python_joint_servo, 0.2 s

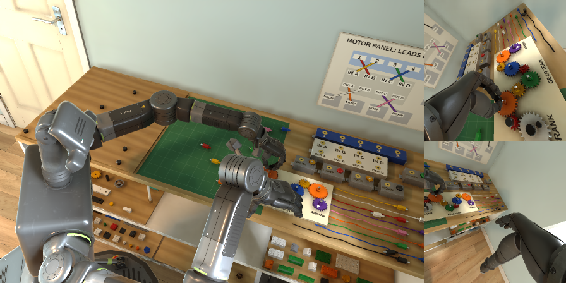R joints 122 41 -72 88 -101 97 -136, 564 -217 324, 0 0 -100, 100 0 0, 96, tips 15 -12 123, 21 106 124, 4 106 125, -13 107 122, -28 104 102. L joints 103 16 -94 49 81 -55 22, 742 102 71, 0 0 -100, -96 27 0, 11, tips 15 -32 124, 23 -58 125, 6 -59 125, -10 -43 56, -22 -42 50. Torso joints 180. Base. Camera 268 -631 1058, 21 66 -72, 96 -27 4
right.servo_j([2.132, 0.724, -1.264, 1.533, -1.766, 1.699, -2.373])
right.gripper.move(0.096)
right.move_thumb(0.015, -0.012, 0.123)
right.move_index(0.021, 0.106, 0.124)
right.move_middle(0.004, 0.106, 0.125)
right.move_ring(-0.013, 0.107, 0.122)
right.move_little(-0.028, 0.104, 0.102)
left.servo_j([1.798, 0.277, -1.641, 0.859, 1.416, -0.956, 0.385])
left.gripper.move(0.011)
left.move_thumb(0.015, -0.032, 0.124)
left.move_index(0.023, -0.058, 0.125)
left.move_middle(0.006, -0.059, 0.125)
left.move_ring(-0.010, -0.043, 0.056)
left.move_little(-0.022, -0.042, 0.050)
torso.move(0.180)
base.move(0.000, 0.000, 0.000)

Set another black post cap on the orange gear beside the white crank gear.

left.servo_j([1.798, 0.287, -1.642, 0.874, 1.413, -0.956, 0.391])
left.gripper.move(0.000)
left.move_thumb(0.016, -0.038, 0.122)
left.move_index(0.023, -0.054, 0.124)
left.move_middle(0.006, -0.056, 0.124)
left.move_ring(-0.010, -0.043, 0.055)
left.move_little(-0.021, -0.042, 0.051)
